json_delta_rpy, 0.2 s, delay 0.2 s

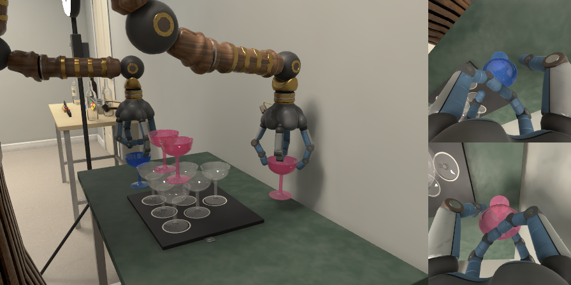R 722 -168 153, 0 0 -100, 67 -74 0, 82, tips 0 -50 178, 8 0 149, 0 51 180, -8 0 148. L 392 233 142, 0 0 -100, -13 99 0, 116, tips 0 68 179, 8 0 148, 0 -68 179, -8 0 149. Base. Camera 78 -973 486, 44 86 -26, 89 -46 -1

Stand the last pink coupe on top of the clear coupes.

{"right": {"position": {"x": -27.2, "y": 15.6, "z": 32.8}, "rotation": {"roll": 0.0, "pitch": 0.1, "yaw": -6.5}, "grip": 0.34}}
